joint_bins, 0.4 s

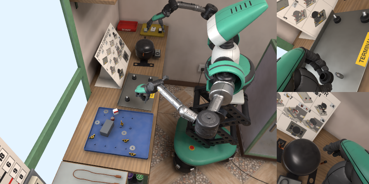R joints 111 74 -79 114 78 -80 40, 524 -296 1041, -1 0 -100, 100 0 -1, 96, tips 15 -12 123, 21 106 124, 4 106 125, -13 107 122, -28 104 102. L joints 94 82 -87 124 79 -51 13, 478 238 883, 0 0 -100, -85 53 0, 23, tips 15 -25 125, 23 -64 125, 6 -62 126, -10 -41 59, -21 -41 54. Torso joints 191. Base. Camera 288 1082 1848, 18 -66 -73, -97 -26 0

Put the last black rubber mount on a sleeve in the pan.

128 128 128 127 128 128 128 255 128 128 128 128 128 128 128 128 128 128 128 128 128 128 128 127 126 129 126 128 128 128 21 128 128 128 128 128 128 128 128 128 128 128 128 128 128 128 128 128 128 128
